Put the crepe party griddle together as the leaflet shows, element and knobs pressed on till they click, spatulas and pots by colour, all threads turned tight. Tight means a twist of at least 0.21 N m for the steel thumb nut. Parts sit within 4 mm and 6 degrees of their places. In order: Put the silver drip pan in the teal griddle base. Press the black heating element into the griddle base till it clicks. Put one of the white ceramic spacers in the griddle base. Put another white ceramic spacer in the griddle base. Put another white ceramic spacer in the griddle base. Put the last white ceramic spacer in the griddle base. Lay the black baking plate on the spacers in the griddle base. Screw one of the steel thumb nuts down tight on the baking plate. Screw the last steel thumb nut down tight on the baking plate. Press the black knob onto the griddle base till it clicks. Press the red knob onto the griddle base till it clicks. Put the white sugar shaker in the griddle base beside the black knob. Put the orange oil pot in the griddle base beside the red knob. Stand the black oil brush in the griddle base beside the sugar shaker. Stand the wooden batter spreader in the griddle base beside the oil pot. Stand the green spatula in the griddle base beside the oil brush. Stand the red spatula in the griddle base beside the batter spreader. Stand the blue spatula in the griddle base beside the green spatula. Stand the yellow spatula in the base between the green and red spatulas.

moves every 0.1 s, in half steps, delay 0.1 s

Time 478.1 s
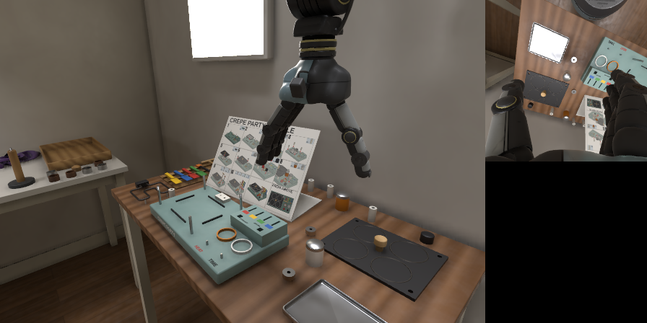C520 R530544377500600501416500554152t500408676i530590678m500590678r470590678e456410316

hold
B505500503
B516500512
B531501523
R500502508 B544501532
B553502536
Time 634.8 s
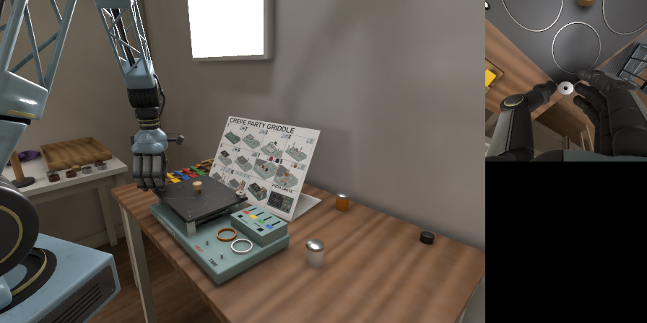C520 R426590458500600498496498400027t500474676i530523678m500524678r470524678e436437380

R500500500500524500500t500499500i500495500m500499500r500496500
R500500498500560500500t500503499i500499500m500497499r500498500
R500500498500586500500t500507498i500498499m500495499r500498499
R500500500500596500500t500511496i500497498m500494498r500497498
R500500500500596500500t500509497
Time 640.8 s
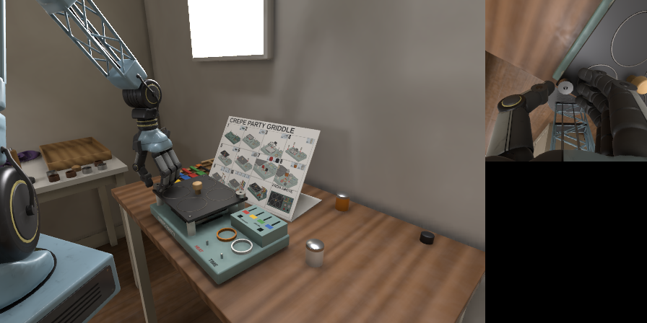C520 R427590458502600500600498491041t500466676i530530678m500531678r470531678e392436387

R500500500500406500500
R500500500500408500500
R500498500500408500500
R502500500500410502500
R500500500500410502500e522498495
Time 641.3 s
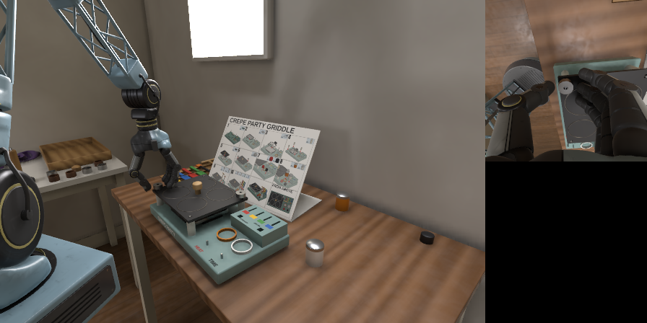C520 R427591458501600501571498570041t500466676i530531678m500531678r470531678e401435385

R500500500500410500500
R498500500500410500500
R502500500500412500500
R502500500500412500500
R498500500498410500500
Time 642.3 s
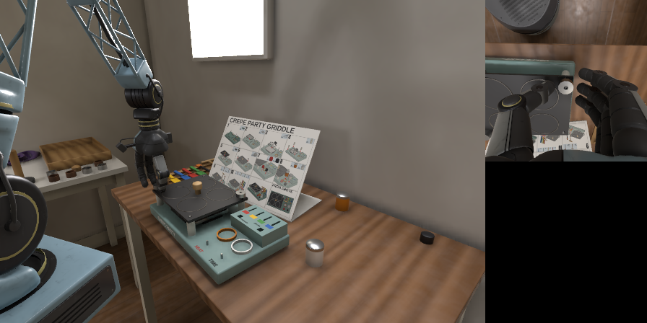C520 R427590458499600502427498568041t500466676i530531678m500531678r470531678e414434382

R500500500500410502500
R500500500500410502500
R500500500500410500500
R500500498500410500500
R500500498500408500500
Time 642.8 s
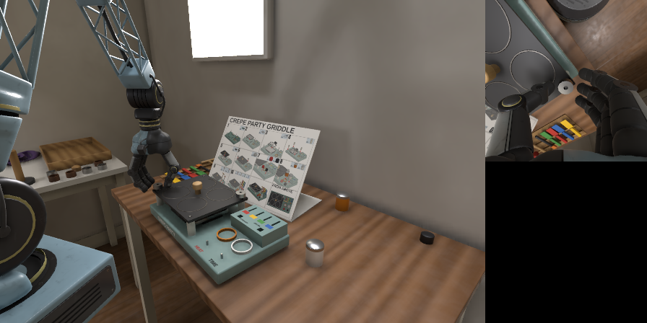C520 R426590458498600500401498489041t500466676i530531678m500531678r470531678e422435381

R502500500500406500500
R500500500500406500500e520504500
R500500500500414500500
R500500500500424500500
R500500500500446500500
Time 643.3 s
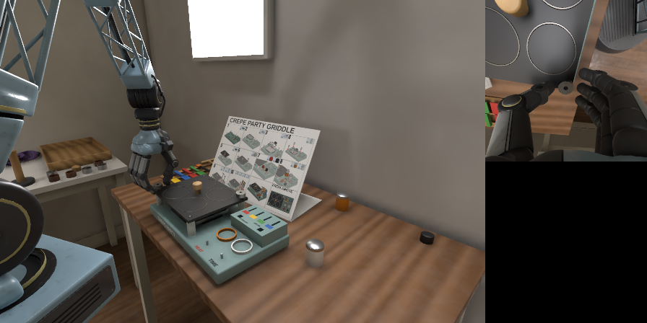C520 R427590458499600499445498416041t500466676i530531678m500531678r470531678e428436381

R500500500500476500500
hold
hold
hold
R500500498500468500500t500503500i500497500m500496500r500497500
R502500498498436500500t500507500i500494500m500492500r500493500
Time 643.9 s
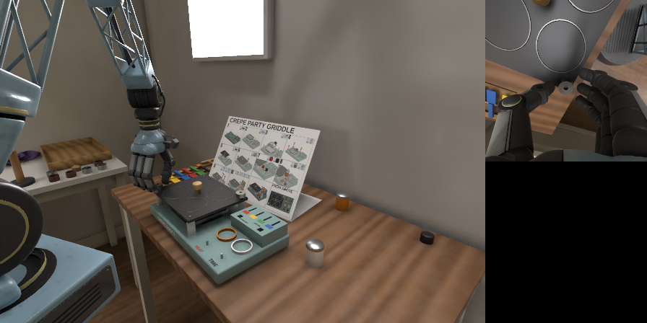C520 R426590458499600499459498409040t500467676i530531678m500530678r470530678e429436381

R502500500498438500500t500510500i500491500m500489500r500490500
R500500502500458502500t500510500i500491500m500494500r500495500e528506497
R498500500500490500500t500505500i500496500m500495500r500495500
R500500498500524500500t500501500i500500501m500498499r500499500
R498500498500558500500t500504499i500501500m500496499r500498500
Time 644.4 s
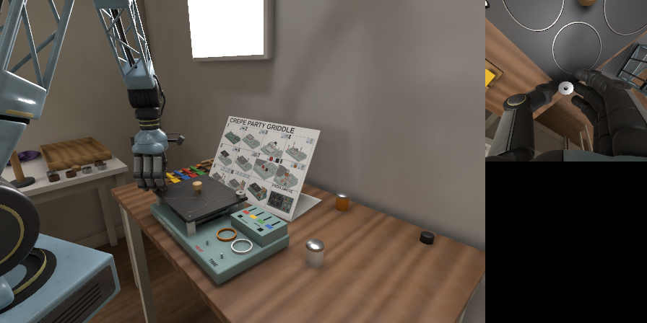C520 R427590458500600498481498402027t500474676i530522678m500524679r470522678e433437381

R500500498500582500500t500508497i500499499m500494498r500497499
R502500500500594500500t500511496i500497498m500493498r500496498
R500500500500596500500i500497499
R498498500500594500500i500497499m500493498r500497499
R498498500500594498500i500498500
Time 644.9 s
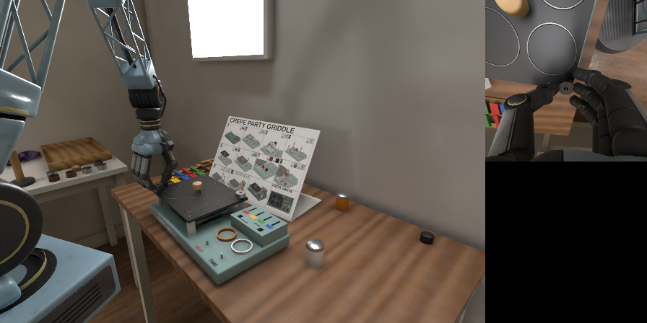C520 R427591458498600499419497441023t500476675i530520677m500522678r470518676e427435381

R500500500500594498500
R500498500500594500500
R500498500502592500500
R498498500500590498500m500492498
R498498500500590498500
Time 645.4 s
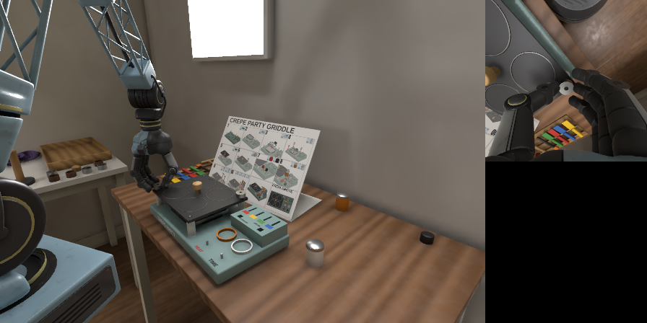C520 R427591458498600501406498533023t500476675i530518677m500523679r470517676e420434382

R500500502500590500500
R500498502500590500500
R500498502500588498500
R500498502500588498500
R500498502500588500500
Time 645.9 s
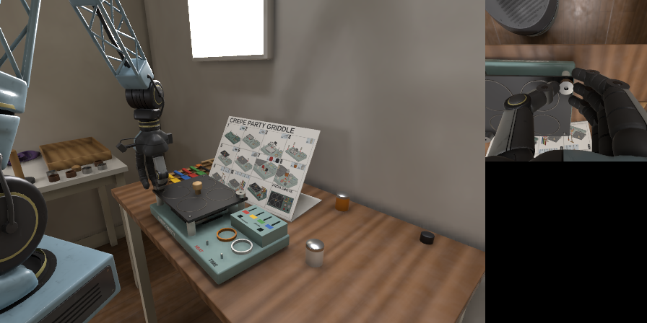C520 R426591458499600502462498593023t500476675i530518677m500522679r470517676e413434382

R502500502500586500500
R502498500500586498500
R502498500500588498500
R502500502500588500500
R502498502500588500500
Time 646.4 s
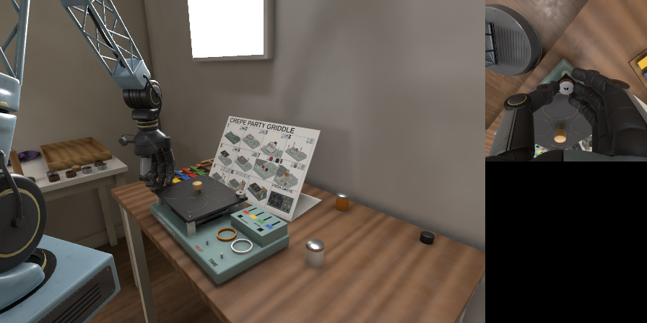C520 R426591458501600502543498590023t500476675i530518677m500522679r470517676e407434383

R502498500500590498500e464502507
R502498500500592498500
R502498500500592500500
R502498500500590500500
R502498500500592500500t500509497
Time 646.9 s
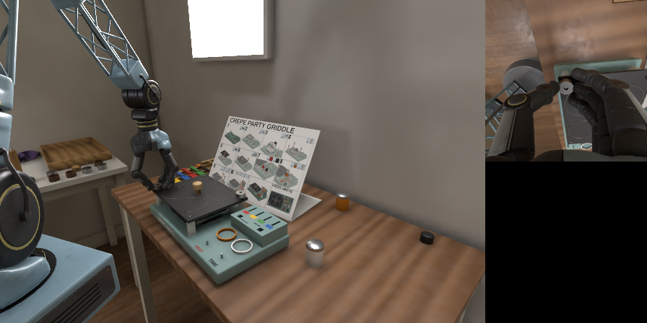C520 R427591458502600501594498535023t500476675i530518677m500522679r470517676e398435386

R502500500500594500500
R502498498500594500500
R502498498500594498500
R502498498500596498500
R502498498500596500500
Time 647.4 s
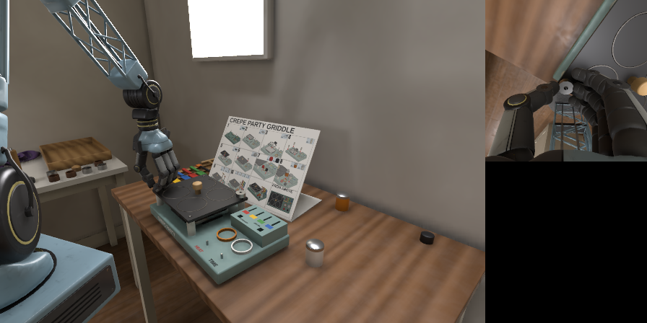C520 R427591458502600499586498449023t500476675i530518677m500522679r470517676e390437388

R500500498500598500500
R500498498500598500500
R500498498500598500500i500499500e454516515
R500498498500600500500
R500498498500602500500
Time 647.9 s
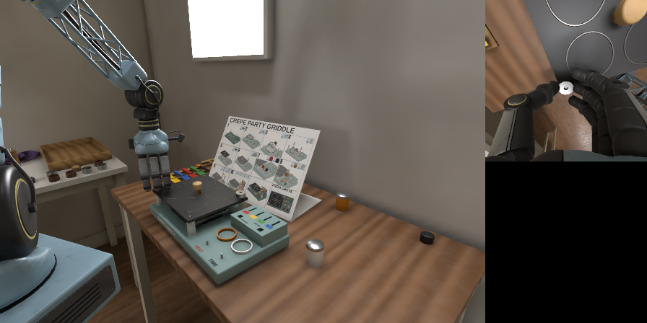C520 R427591458500600498511498401023t500476675i530518677m500522679r470517676e378441392

R500500498500596500500e444526517
R500500498500582500500r500499500e419540524
R498498498500558500500e421542522
R498498500500528500500
hold
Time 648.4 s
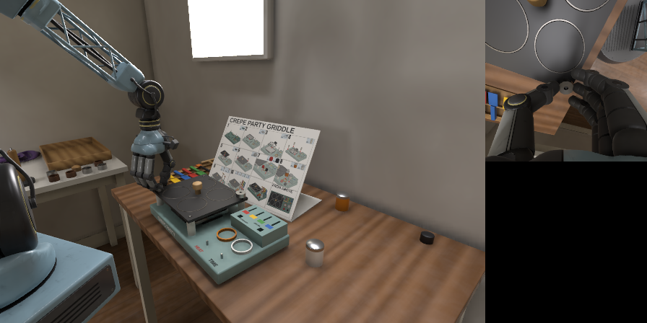C520 R427591458499600499441498419023t500476675i530517677m500522679r470516676e362449397

Rm500492497
hold
R500498498500500500500t500505499m500495499
R500498500500502500500t500501500m500499500e486510504
R500498502500496500500t500499500i500501500m500501500r500501500e484512506
